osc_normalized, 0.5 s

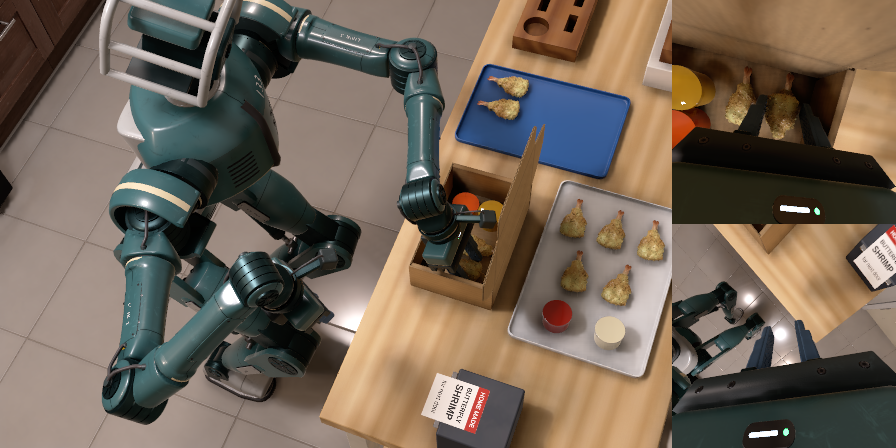R 375 -298 208, 19 32 -93, 86 -51 -1, 30. L 553 -70 35, 39 0 -92, -2 -100 -1, 46. Base. Camera 781 -859 1563, -27 45 -85, 93 36 -11

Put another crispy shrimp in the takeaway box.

[0.000, 0.000, 0.000, 0.000, 0.000, 0.000, 0.45, -0.020, 0.009, 0.233, 0.000, 0.000, 0.000, 0.16, 0.000, 0.000, 0.000]
